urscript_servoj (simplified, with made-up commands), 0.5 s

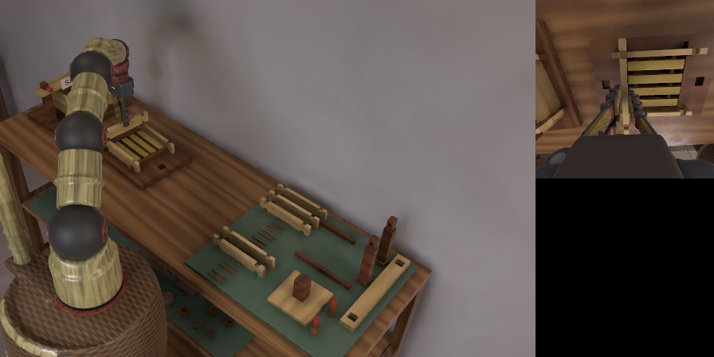R joints -44 54 16 48 1 61 48, 602 566 915, 0 3 -100, -7 -100 -3, 11. Torso joints 249. Base. Camera -428 -868 2161, 60 45 -66, 64 -77 5
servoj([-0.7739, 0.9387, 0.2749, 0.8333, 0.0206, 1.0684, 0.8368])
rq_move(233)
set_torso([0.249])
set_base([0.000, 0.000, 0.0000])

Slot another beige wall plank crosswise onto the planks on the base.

servoj([-0.7750, 0.9604, 0.2805, 0.8248, 0.0205, 1.0483, 0.8376])
rq_move(242)
